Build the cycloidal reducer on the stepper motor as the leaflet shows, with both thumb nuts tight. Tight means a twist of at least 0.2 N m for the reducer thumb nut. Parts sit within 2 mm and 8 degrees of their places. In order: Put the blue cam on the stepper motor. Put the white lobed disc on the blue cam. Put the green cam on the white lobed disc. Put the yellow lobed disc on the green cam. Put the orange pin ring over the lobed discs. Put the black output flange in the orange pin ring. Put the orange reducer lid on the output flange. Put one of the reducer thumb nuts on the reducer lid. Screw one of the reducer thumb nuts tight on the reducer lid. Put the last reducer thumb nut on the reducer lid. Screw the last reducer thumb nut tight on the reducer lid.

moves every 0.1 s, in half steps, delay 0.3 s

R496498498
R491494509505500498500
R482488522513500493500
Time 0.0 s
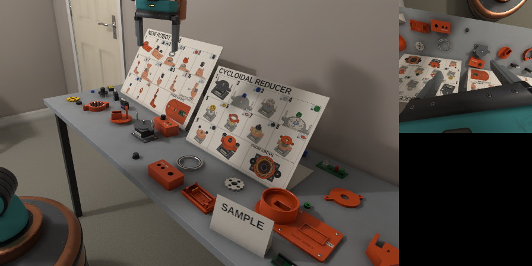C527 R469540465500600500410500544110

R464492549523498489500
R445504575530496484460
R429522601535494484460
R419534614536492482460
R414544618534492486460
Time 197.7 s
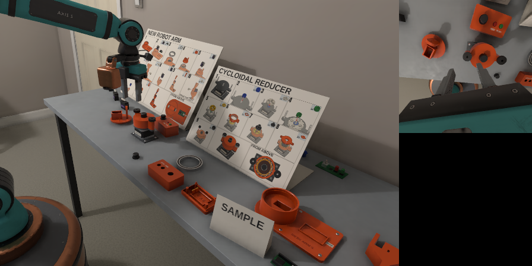C527 R441590493500600500591500459050

R465452476500462500500
R480472486
hold
hold
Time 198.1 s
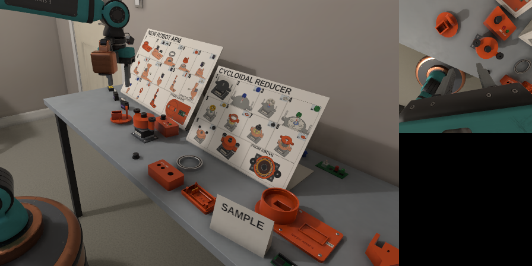C527 R432577488500600500600500492050

R498496499
hold
hold
hold
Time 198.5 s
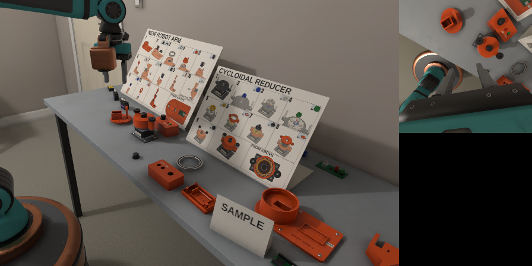C527 R430575486500600500600500499050

hold
hold
hold
hold
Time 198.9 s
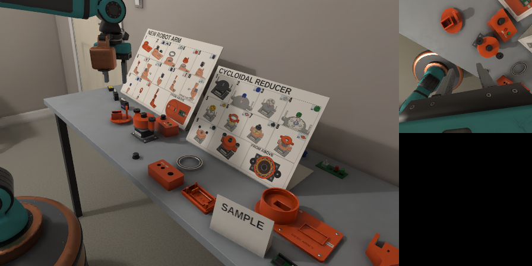C527 R430575487500600500600500498050

hold
hold
hold
hold
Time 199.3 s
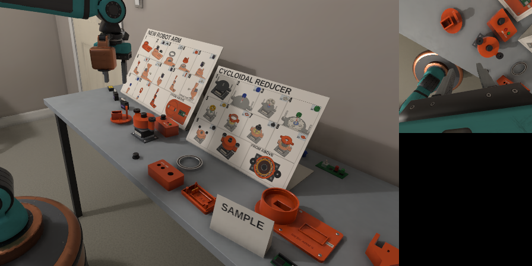C527 R430575487500600500600500498050

done
